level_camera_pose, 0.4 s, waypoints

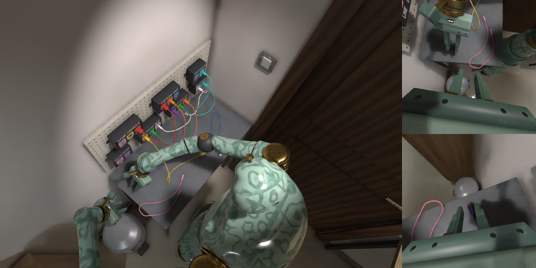R -211 1242 313, -36 87 -34, -68 0 73, 26. L -233 1111 187, 37 86 34, 69 0 -72, 26. Base. Camera 2103, 10 89 45, 99 -11 0
R447810328464587466432500573026 L442778297537586534569500428026 B500500500

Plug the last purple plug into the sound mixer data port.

R448822329464587466432500573026
